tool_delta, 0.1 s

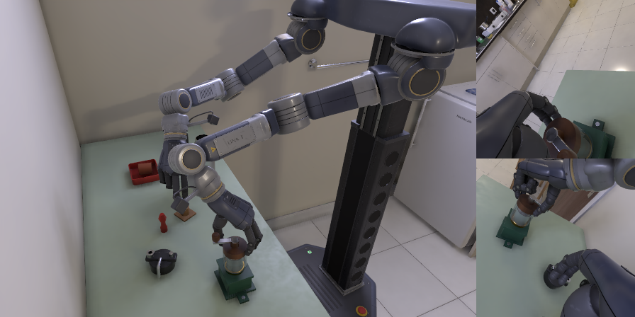R -144 571 729, 0 100 0, 5 0 -100, 54, tips 15 12 124, 24 81 125, 6 82 126, -10 40 66, -21 39 60. L 0 596 555, 0 100 0, -96 0 30, 48, tips 15 -15 124, 24 -79 125, 6 -77 126, -10 -43 56, -22 -42 51. Base. Camera 1575, 1 54 84, 100 -1 0

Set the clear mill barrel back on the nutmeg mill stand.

R500500500500500500499t500501500i500500500m500500500r500500499l500500500 L500501505500500500485t503470493i498516497m500513497r500500500l500500500 B500500500
